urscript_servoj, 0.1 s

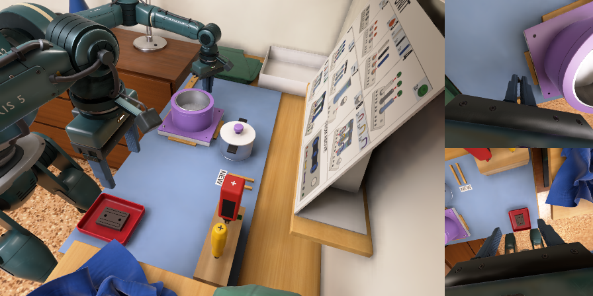R joints 115 22 -90 91 113 -98 71, 431 -49 293, 1 0 -100, 2 -100 0, 76. L joints 75 84 -80 90 88 -86 -26, 400 525 81, -1 1 -100, -54 -84 0, 8. Torso joints 388. Base. Camera 663 -300 654, -15 68 -71, 96 28 7
servoj([2.0053, 0.3757, -1.5654, 1.5930, 1.9740, -1.7150, 1.2336]) # right
rq_move(80) # right
servoj([1.3151, 1.4619, -1.3960, 1.5710, 1.5355, -1.5008, -0.4601]) # left
rq_move(237) # left
set_torso([0.388])
set_base([0.000, 0.000, 0.0000])

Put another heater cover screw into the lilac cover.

servoj([1.3239, 1.3942, -1.3807, 1.5381, 1.5295, -1.5244, -0.5846]) # left
rq_move(255) # left
